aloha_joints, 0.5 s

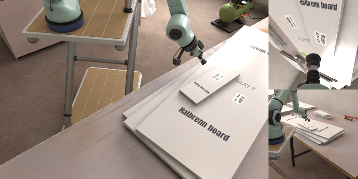R joints -79 50 5 107 2 -19 111, 399 581 169, 5 67 -74, -53 -61 -59, 40. Camera 1169 386 786, -68 -9 -73, -13 99 0
[-1.382, 0.878, 0.092, 1.862, 0.042, -0.329, 1.943, 1.00]

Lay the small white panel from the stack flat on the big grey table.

[-1.444, 1.044, 0.018, 1.489, 0.009, 0.241, 2.008, 1.00]
